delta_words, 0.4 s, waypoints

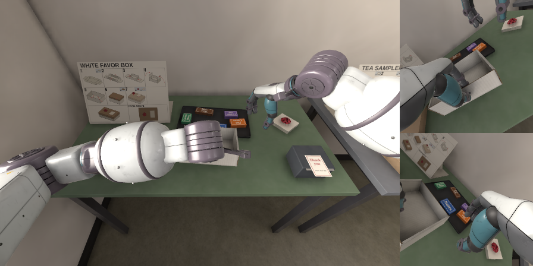R 220 409 463, 0 100 0, -35 0 94, 68, tips 21 14 153, 30 102 154, 6 102 154. L 39 499 348, 0 100 1, -8 1 -100, 0, tips 21 -50 153, 31 -66 154, 6 -67 155. Base. Head 0 47. Camera 1384, 0 73 68, 100 0 0

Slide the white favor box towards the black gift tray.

R right 0 close 1t500500500i500500500m500500500 L down 47 near 4 tipaway 0t505468485i498522489m501514493 B500500500
